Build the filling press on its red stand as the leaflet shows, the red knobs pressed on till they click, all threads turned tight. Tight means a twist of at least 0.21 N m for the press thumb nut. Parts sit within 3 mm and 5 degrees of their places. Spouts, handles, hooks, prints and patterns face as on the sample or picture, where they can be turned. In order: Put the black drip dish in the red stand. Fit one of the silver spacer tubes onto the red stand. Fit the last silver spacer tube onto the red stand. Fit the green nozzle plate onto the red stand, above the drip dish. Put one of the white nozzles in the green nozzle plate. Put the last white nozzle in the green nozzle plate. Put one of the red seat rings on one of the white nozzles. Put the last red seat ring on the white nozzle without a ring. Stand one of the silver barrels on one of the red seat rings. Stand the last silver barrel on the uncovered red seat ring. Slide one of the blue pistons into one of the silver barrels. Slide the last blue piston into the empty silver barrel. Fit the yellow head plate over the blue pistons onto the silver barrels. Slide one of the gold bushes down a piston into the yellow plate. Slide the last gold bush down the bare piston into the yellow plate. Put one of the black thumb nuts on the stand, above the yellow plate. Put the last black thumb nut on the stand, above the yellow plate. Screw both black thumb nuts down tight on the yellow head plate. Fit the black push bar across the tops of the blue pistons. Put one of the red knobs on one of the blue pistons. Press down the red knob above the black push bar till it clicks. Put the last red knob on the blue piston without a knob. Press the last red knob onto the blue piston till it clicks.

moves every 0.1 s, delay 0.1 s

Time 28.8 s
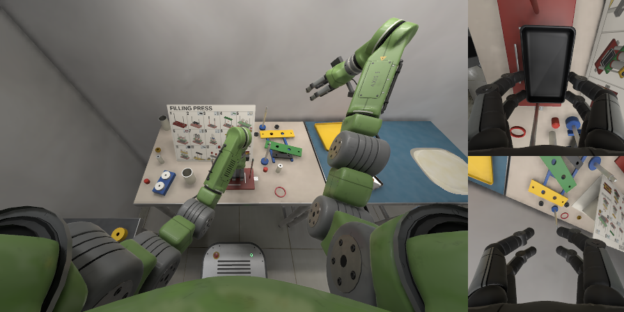C556 R585597393475587543414500449035t518474646i518525647m482525647r482475647e575579303 L506675340500600500499500600064t518540646i518461646m482460646r482540646e470633275

L499506490
hold
hold
L499499499
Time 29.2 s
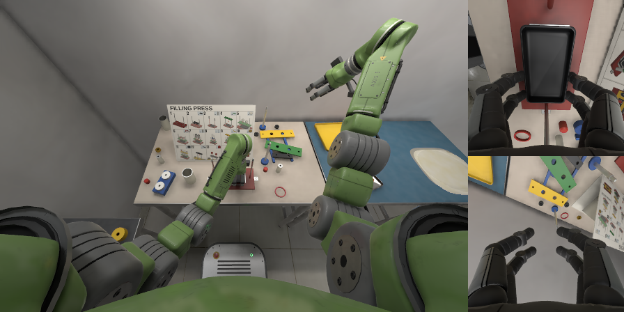C556 R585597393475587543414500449035t518474646i518525647m482525647r482475647e575579303 L506676338500600500499500600064t518540646i518461646m482460646r482540646e469634273

hold
L500501500
L500503501501500499500
L500504500
L499505499
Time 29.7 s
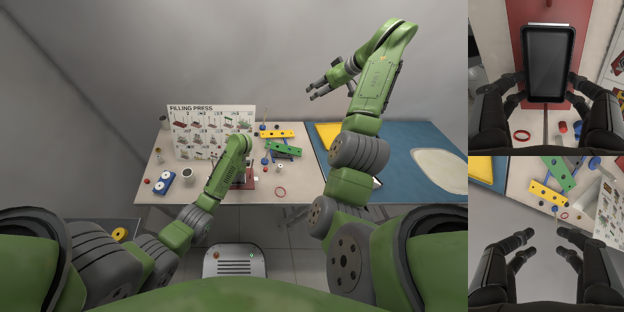C556 R585597393475587543414500449035t518474646i518525647m482525647r482475647e575579303 L506678338501600500499500600064t518540646i518461646m482460646r482540646e469635273

L499505499
L499504499
hold
hold
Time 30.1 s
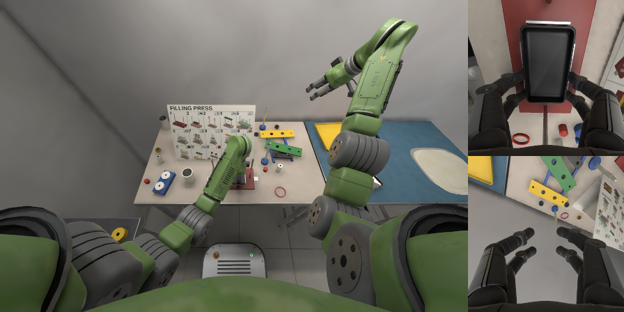C556 R585597393475587543414500449035t518474646i518525647m482525647r482475647e575579303 L506679338501600500499500600064t518540646i518461646m482460646r482540646e469635273

hold
Lt500488498i500518497m500518497r500481497
Lt500501500i500501500m500501500r500500501
Li500499500m500499500r500501500
Lt500501500i500498500m500498500r500501500
Lt500501500i500498500m500498500r500501500
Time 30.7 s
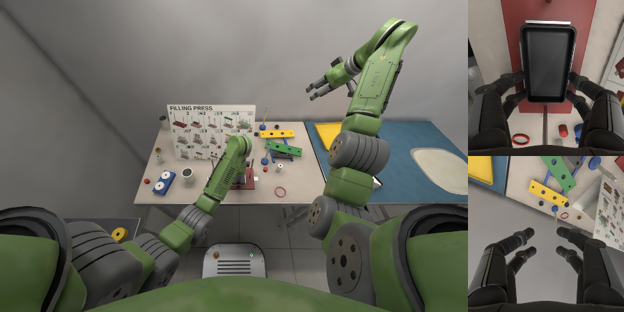C556 R585597393475587543414500449035t518474646i518525647m482525647r482475647e575579303 L506680338501600500499500600068t518543646i518458646m482458646r482543647e469635272

Lt500502500i500498500m500498500r500502500
Lt500505500i500494500m500495500r500505500
Lt500504500i500495500r500504500
Li500497500
hold
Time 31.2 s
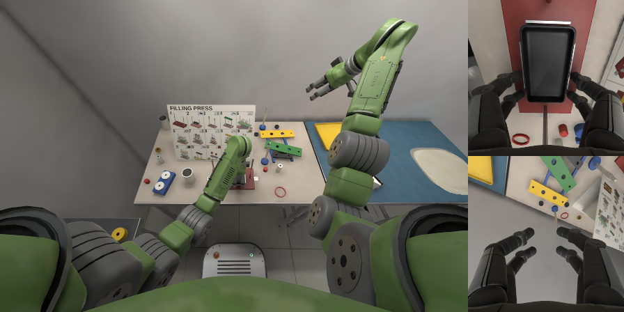C556 R585597393475587543414500449035t518474646i518525647m482525647r482475647e575579303 L506680338501600500499500600078t518547646i518453646m482453646r482547647e469635272

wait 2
R500508493502505501500 L499487499
R500520487503510502500 L499474499
R496535482505513502500 L499466499
R491546480506515502500 L499463500500499500500t500496500i500503500m500503500r500498500
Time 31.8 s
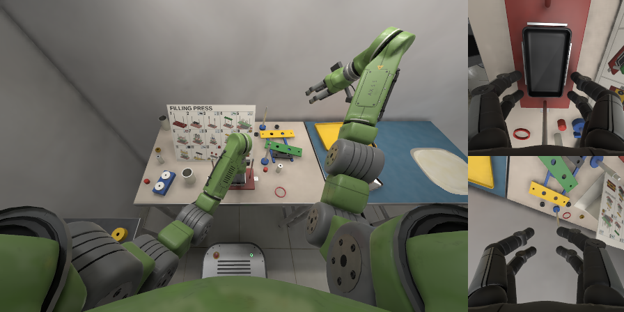C556 R585603390478585548409500458035t518474646i518525647m482525647r482475647e572592296 L506673338501600501499499600078t518547646i518453646m482453646r482547647e470632273

R486552478506517502500 L496464508500493499500t500491500i500509500m500509500r500492500
R483553476505518502500 L491469519500486497500t500488500i500512500m500512500r500488500
R480554475505518501500 L479478533500478495500t500488500i500512500m500512500r500488500
R477553474505519501500 L468488542501471493500t500488500i500512500m500512500r500488500
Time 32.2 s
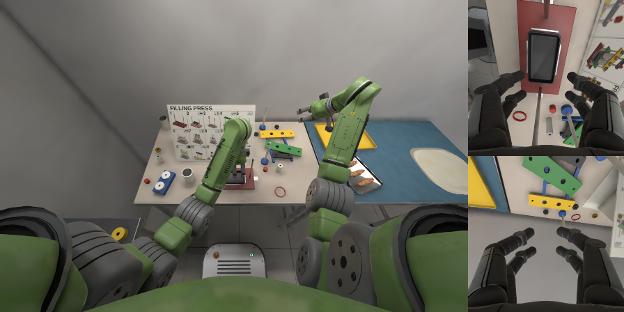C556 R580626381490579560401500483035t518474646i518525647m482525647r482475647e562616277 L504658345504600501484499599059t518537647i518462646m482462646r482539647e469625282

R475550471505520500500 L457493540503468493500t500493500i500507500m500508500
R475547468505521500500 L449493531504468493500t500494499i500509499m500509499r500490498
R475544465505521500500 L442491519505469494500t500498500i500501500m500501500r500498500
R475541464505521500500 L439489510506469495500i500502500m500502500r500498500
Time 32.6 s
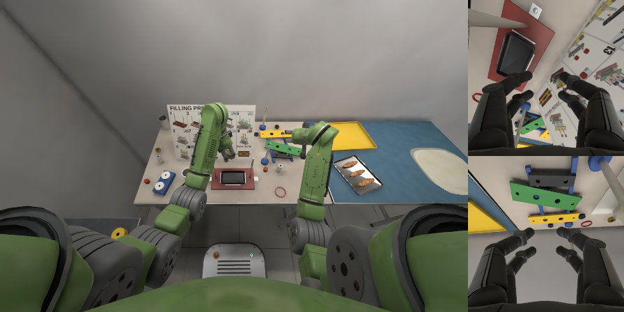C556 R571647368509575566401500513035t518474646i518525647m482525647r482475647e552630252 L485655360512599509441500581039t518527646i518472646m482473646r482527646e461628287

R478535467504519499500 L439489502506470496500t500490498i500513497m500514497r500486497
R483529472503517499500 L439490496506471496500t500498500i500501500m500501500r500498500
R488521480503513500500 L441490491506472497500t500495499i500507499m500507499r500493499
R492515486502510500500 L441490486506473498500t500504502i500495502m500495502r500506502
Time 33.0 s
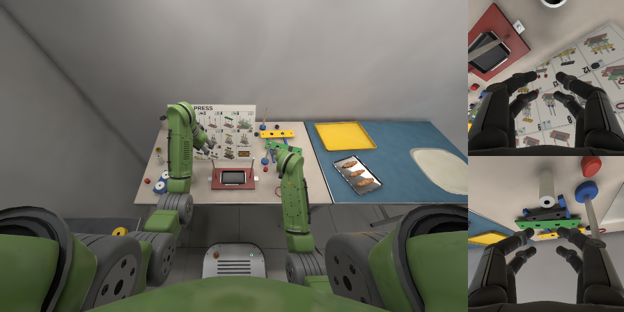C556 R563661356528570565408500539035t518474646i518525647m482525647r482475647e551634239 L458650362512596523412500547028t518522646i518478645m482479645r482521645e451633282

R496508492 L442490481506473499500t500503501r500504501
R499502496 L444491477506473499500i500496501m500496501
R501499498500500500500 L445492474506474500500
R501499499 L446493471506474501500
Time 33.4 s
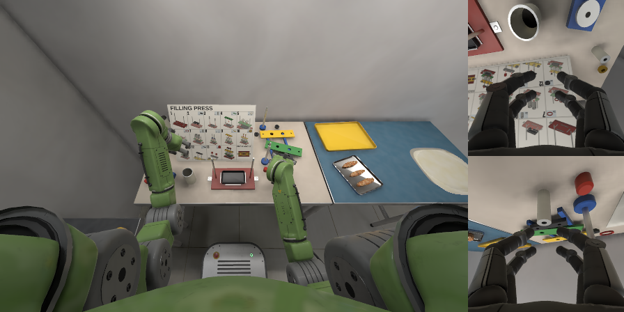C556 R561664353532570564411500545035t518474646i518525647m482525647r482475647e552634237 L433646354503593536400500508034t518525647i518475647m482475647r482525647e444637272

L448495468506474501500
L451497467506474502500
L459500469505477502500
L467502472504480503500
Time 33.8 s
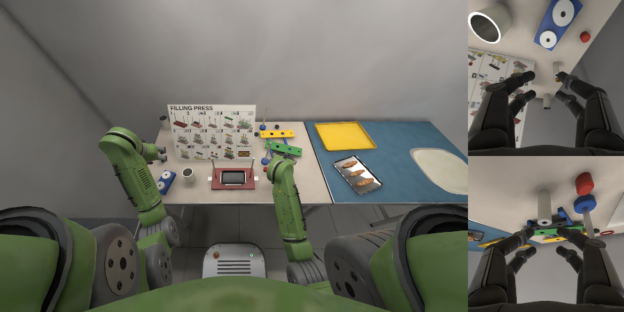C556 R562664353532569564411500545035t518474646i518525647m482525647r482475647e552634238 L410644341487589543405501469035t518525647i518474647m482475647r482525647e443642262

L476504478503484503500
L486505486503488502500
L494504493
L499501497500498501500
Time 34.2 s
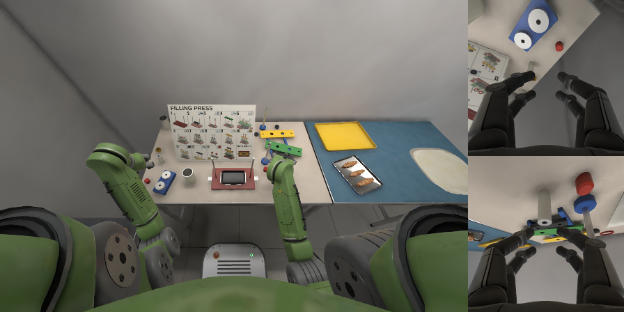C556 R562664353532569564411500545035t518474646i518525647m482525647r482475647e552634238 L401646333475587544414501450035t518525647i518474647m482475647r482525647e444644256

Le505486491
hold
L500499499
hold
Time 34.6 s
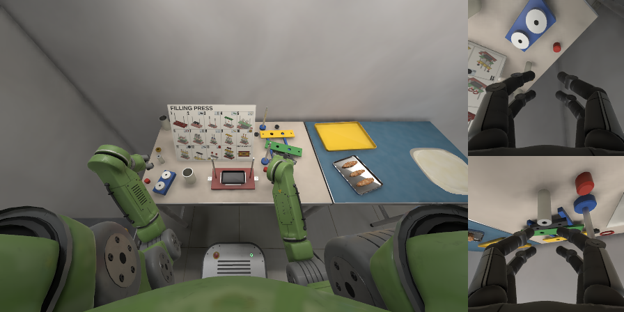C556 R562664353532570564411500545035t518474646i518525647m482525647r482475647e552634238 L401646332474587543414500449035t518525647i518474647m482475647r482525647e445644256

R500503498
R500511497
R500516497
R500515499
R500511499
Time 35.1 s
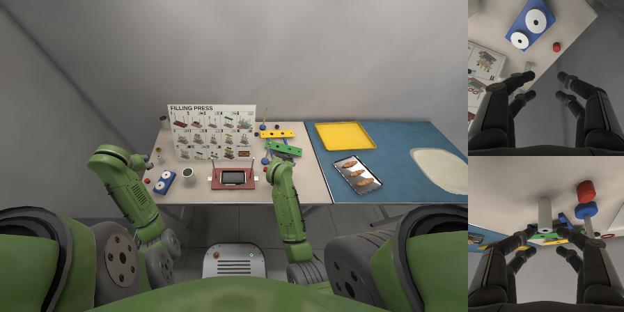C556 R561669353532570564411500545035t518474646i518525647m482525647r482475647e552635237 L401646333474587543414500449035t518525647i518474647m482475647r482525647e444644256

hold
hold
R501500499
R501500499
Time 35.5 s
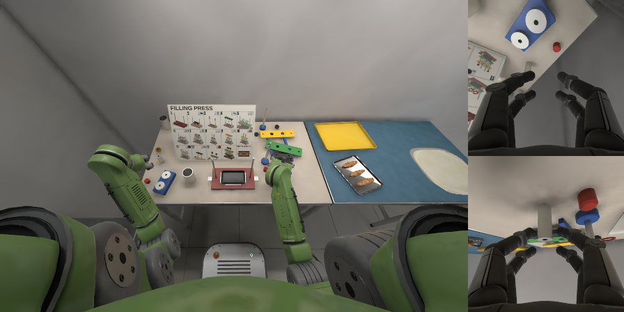C556 R561671353532569564411500545035t518474646i518525647m482525647r482475647e552636236 L401646332474587543414500449035t518525647i518474647m482475647r482525647e444644256

Rt500505500i500494500m500494500r500506500
Rt500511500i500489500m500489500r500511500
Rt500502500i500496499m500496499r500504499
Rt500506498i500490497m500490497r500510497
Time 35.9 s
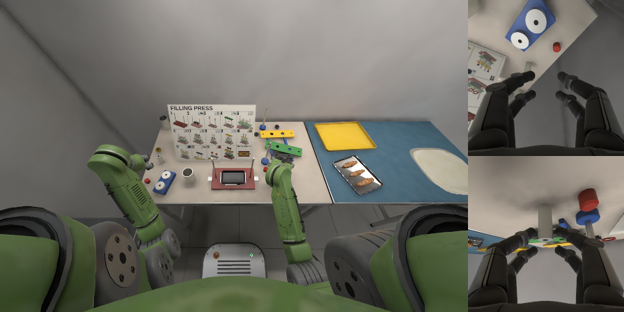C556 R562671353532570564411500545022t518481647i518519647m482519647r482481647e552636236 L401646333474587543414500449035t518525647i518474647m482475647r482525647e444644256

Rt500509496i500486494m500486494r500514494
Rt500512496i500483494m500484494r500516494
Rm500489496r500511496
Rt500511497
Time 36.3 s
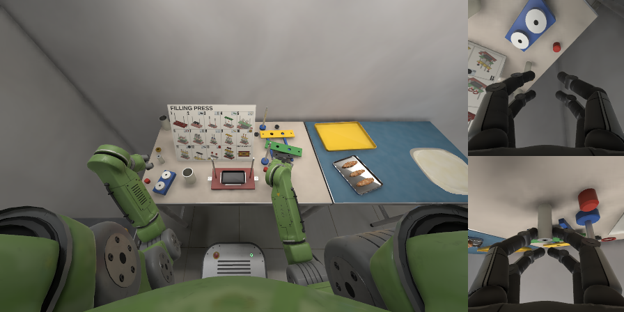C556 R562671353532570564411500545018t518482646i518516645m482506642r482494642e552636236 L401646332474587543414500449035t518525647i518474647m482475647r482525647e444644256

hold
Rt500511496
hold
hold
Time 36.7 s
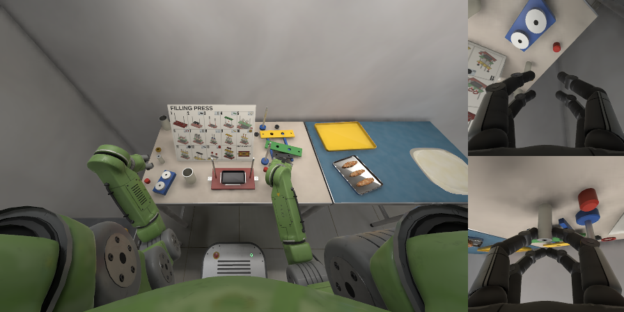C556 R562671353532569564411500545017t518482646i518516645m482506642r482494642e552636236 L401646332474587543414500449035t518525647i518474647m482475647r482525647e444644256

hold
hold
R501499499
hold
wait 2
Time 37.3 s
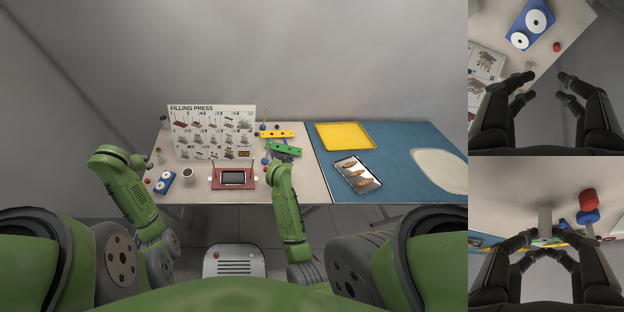C556 R562671353532570564411500545017t518482646i518516646m482506642r482494642e552636236 L401646332474587543414500449035t518525647i518474647m482475647r482525647e444644256

R500487498500499500500
R498473495500496500500
R492461491500491500500
R486453488500487500500
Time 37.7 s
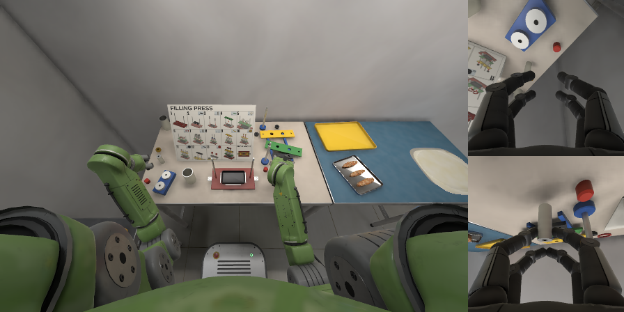C556 R560661351528570566408500539017t518482646i518516646m482506642r482494642e552634234 L401646332474587543414500449035t518525647i518474647m482475647r482525647e444644256

R478448489500486500500
R472448492501487500500
R467450495500487500500
R464452495500487500500e500485513
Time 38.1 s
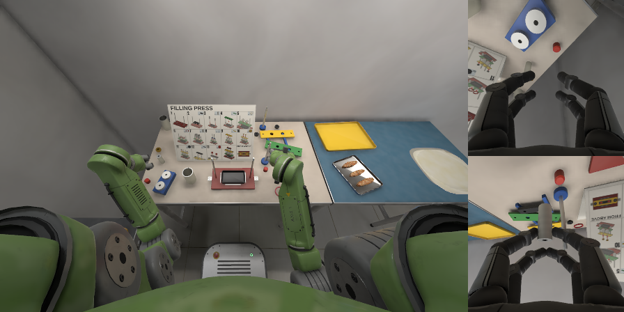C556 R548639348514569571402500520017t518482646i518516646m482506642r482494642e553629235 L401646333474587543414500449035t518525647i518474647m482475647r482525647e444644257

R461456495500487500500e499485513 Le501498498
R459460494500487500500
R461468492500487500500
R467477491500488500500
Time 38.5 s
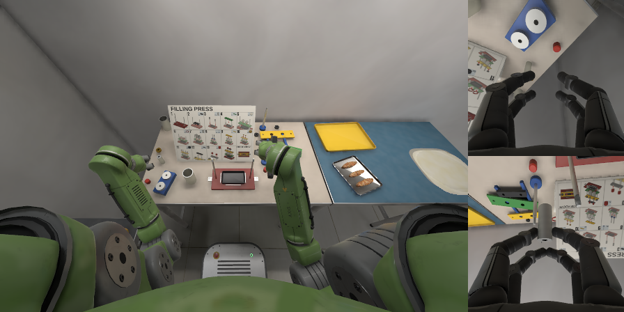C556 R531624345501569572400501501017t518482646i518516646m482506642r482494642e552624241 L401647333474587543414500449035t518525647i518474647m482475647r482525647e445644256

R474489490500490501500
R482497490500492501500
R492500493
R498499497
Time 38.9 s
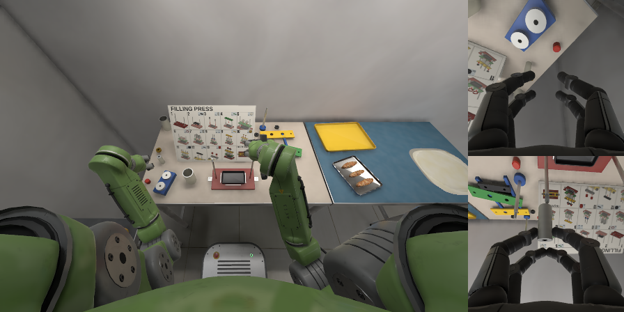C556 R522621342493569572401500490017t518482646i518516646m482506642r482494642e552624241 L401647333474587543414500449035t518525647i518474647m482475647r482525647e445644256

hold
R501500499500499500500
R501500499
hold
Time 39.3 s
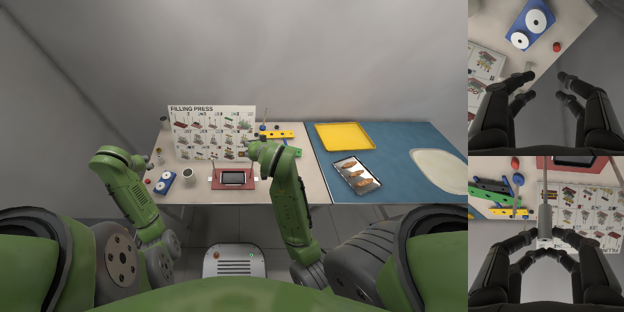C556 R522621342492569572401500489017t518482646i518516646m482506642r482494642e552624240 L401647333474587543414500449035t518525647i518474647m482475647r482525647e445644256

hold
R499502497501500499500
R499504497501500498500
R500503497
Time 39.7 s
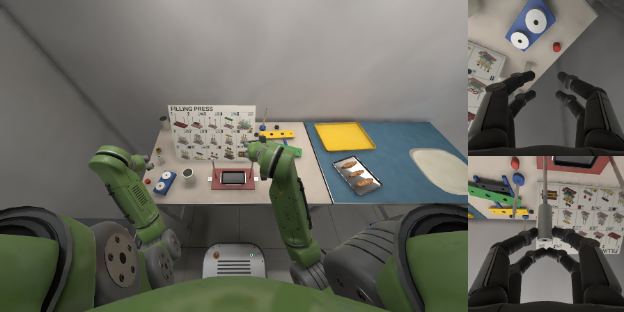C556 R522622341493569572401502489017t518482646i518516646m482506642r482494642e553624240 L401647333474587543414500449035t518525647i518474647m482475647r482525647e445644256

R500501498
hold
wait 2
R500500499
R500501499501500499500
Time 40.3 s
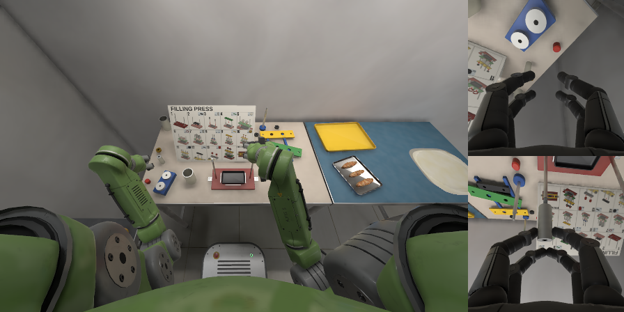C556 R522623341493569572401502489017t518482646i518516646m482506642r482494642e553624239 L401647333474587543414500449035t518525647i518474647m482475647r482525647e445644256

R500503499
R500504498
R500505498
R501505499
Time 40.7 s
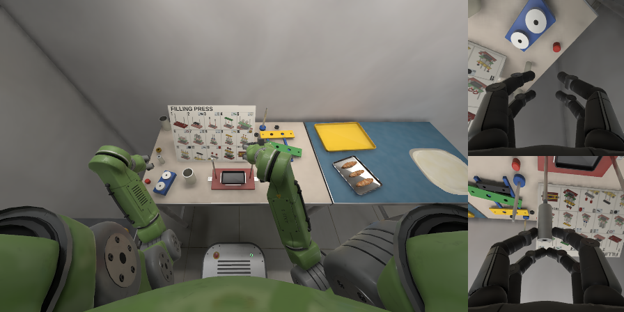C556 R521625341494568573401503489017t518482646i518516646m482506642r482494642e553625239 L401647333474587543414500449035t518525647i518474647m482475647r482525647e445644256

R501505499
R500505499
R500505499
R501505499
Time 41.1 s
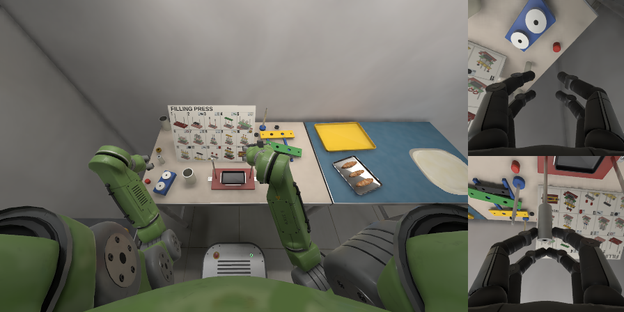C556 R521627341494568573401503489017t518482646i518516646m482506642r482494642e554626238 L401647333474587543414500449035t518525647i518474647m482475647r482525647e445644256

R501505499
R501504498
hold
hold
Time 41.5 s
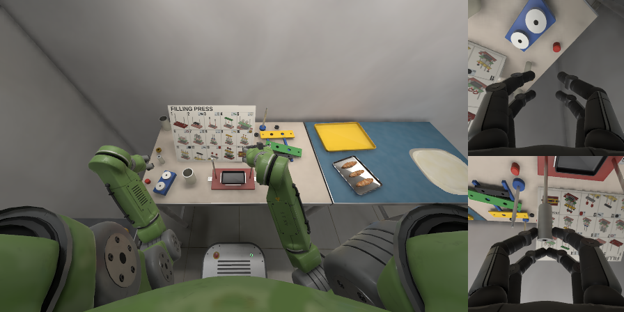C556 R522629341494568573401503489017t518482646i518516646m482506642r482494642e554627237 L401647333474587543414500449035t518525647i518474647m482475647r482525647e445644256

hold
R500511499
R500523499
R500532499
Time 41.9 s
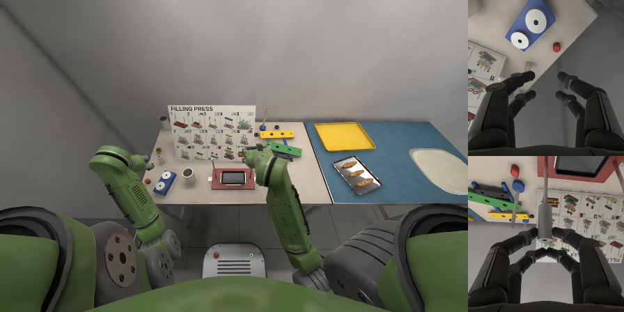C556 R521634341494568573401503489017t518482646i518516646m482506642r482494642e555628235 L401647333474587543414500449035t518525647i518474647m482475647r482525647e445644256

R501536499
R501538499500500501500
R500537499
R500537499t500512495i500486495
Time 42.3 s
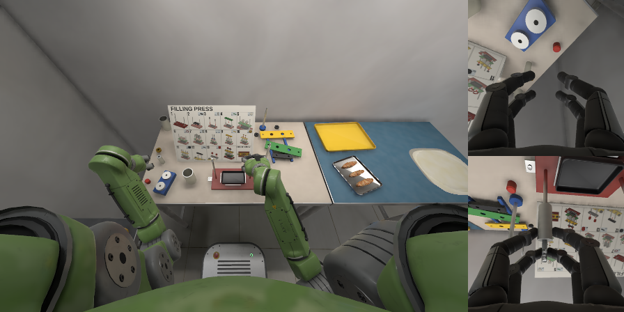C556 R521650341494568573401502489017t518482646i518516646m482506642r482494642e557632230 L401647333474587543414500449035t518525647i518474647m482475647r482525647e445644256

R500537499
R500535499
R500531499
R500523499
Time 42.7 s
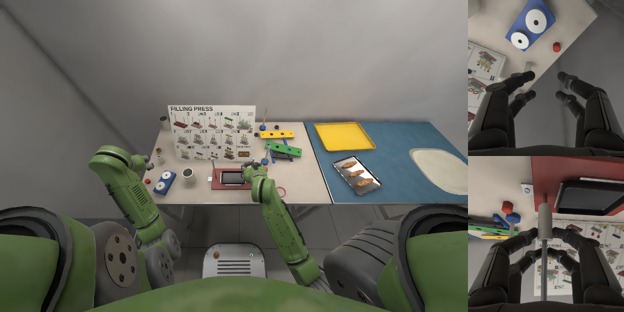C556 R521666341494568573401503489017t518482646i518516646m482506642r482494642e559635227 L401647333474587543414500449035t518525647i518474647m482475647r482525647e445644256

R500515499
R500507498
R500502499
hold
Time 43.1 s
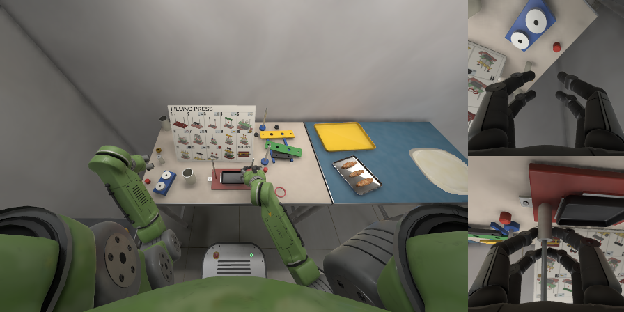C556 R521670341493568573401502489017t518482646i518516646m482506642r482494642e559636227 L401647333474587543414500449035t518525647i518474647m482475647r482525647e445644256

hold
Rt500509497i500490497m500496499r500504499
Rt500503499i500496499m500499500r500501500
Rt500499500i500501500m500501500r500499500
Rt500499500i500501500m500501500r500499500
Rt500498500i500502500m500502500r500498500
Rt500498500i500502500m500503500r500497500
Rt500495500i500505500m500508501r500492501
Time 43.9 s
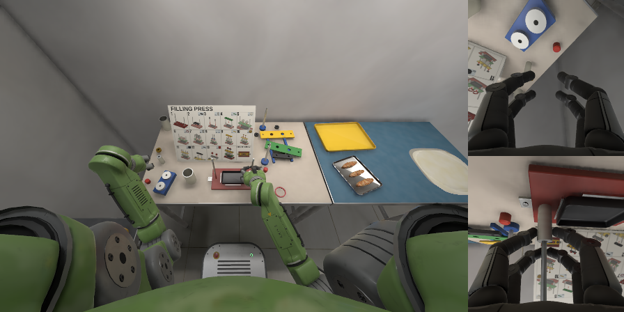C556 R521670341493568573401502489022t518480646i518518646m482508643r482492643e559636227 L401647333474587543414500449035t518525647i518474647m482475647r482525647e445644256

Ri500505500m500511502r500489502
Rt500498500m500511503r500489503
Ri500503501m500509503r500491503
hold
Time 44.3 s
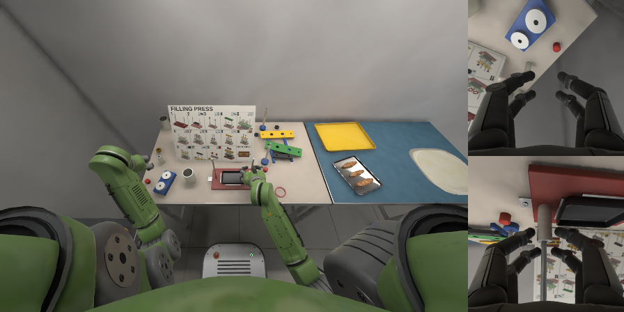C556 R521670341493568573401502489030t518476646i518522646m482519645r482481645e559636227 L401647333474587543414500449035t518525647i518474647m482475647r482525647e445644256

Rm500503501r500497501
Rm500502500r500498500
hold
Rm500501500r500499500
R501499497 L501500501
R502496487 L504503509501500501500
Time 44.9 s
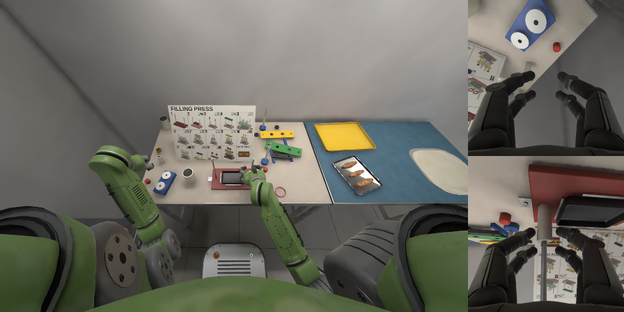C556 R521670341493568573401502489032t518476646i518524647m482524646r482476646e559636227 L401647333474587543414500449035t518525647i518474647m482475647r482525647e445644256

R503492476 L506508519503500502500
R504487468 L506514531505499502500
R505483464499501500500 L504519539506499503500
R506474461497501500500e523494482 L500522544508499505500e501502503
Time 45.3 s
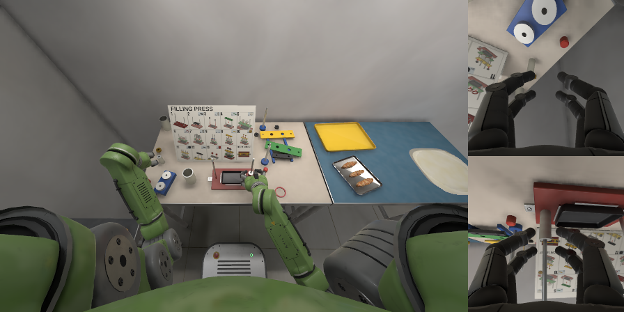C556 R523666330494569573401502489032t518476646i518524647m482524646r482476646e567632218 L402652343472584546414500448035t518525647i518474647m482475647r482525647e445645258

R508464464495501500500e517502490 L496522544510498506500e502504504
R511454483492501499500e491510509 L495519539511498506500e502505503
R513448507490502499500e465509532 L496516532511499506500
R514448526490502499500 L497515522508499504500
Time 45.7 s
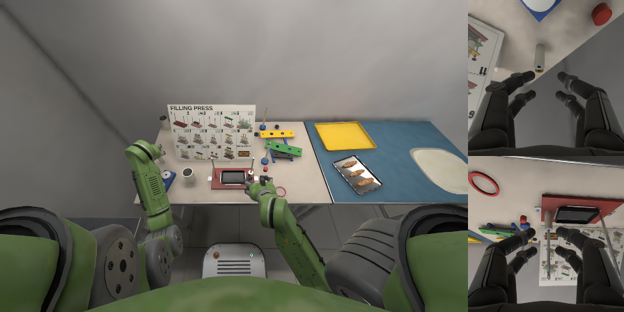C556 R527648320495575566400502490032t518476646i518524647m482524646r482476646e564633221 L400660362464575556416499446035t518525647i518474647m482475647r482525647e446645261

R517452537490502499500 L499514512505499503500
R521456542490502499500 L500508505
R524459543492502499500
R528462542493502500500
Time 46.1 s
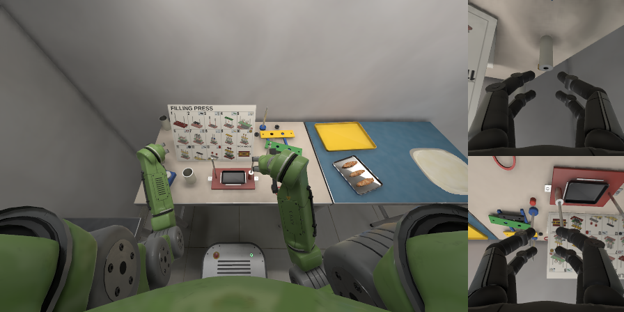C556 R535629336498584555400502493032t518476646i518524647m482524646r482476646e550625248 L400665366461570559416500445035t518525647i518474647m482475647r482525647e447646259

R532464540494501500500
R537467536495501499500
R542470532496502499500e510473548
R549474525497502500500e516477539 Le501501501
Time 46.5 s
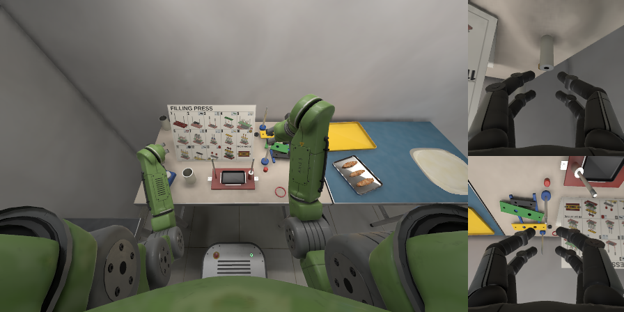C556 R549615352499589546400502495032t518476646i518524647m482524646r482476646e551611270 L400665366461570560416500445035t518525647i518474647m482475647r482525647e447646259

R554480516498502500500
R558489501
R558498487501501500500e522502499 Le500500500
R554509475503502500500
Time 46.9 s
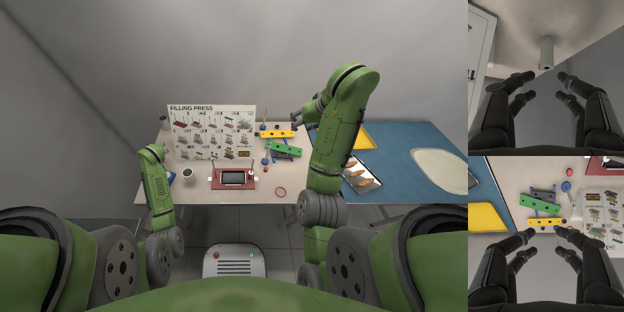C556 R573607357500590544400501497032t518476646i518524647m482524646r482476646e561605275 L400665366461570560416500445035t518525647i518474647m482475647r482525647e447646258

R548519468503502500500
R540529465503501500500
R533536466e500528469
R525544470502501500500
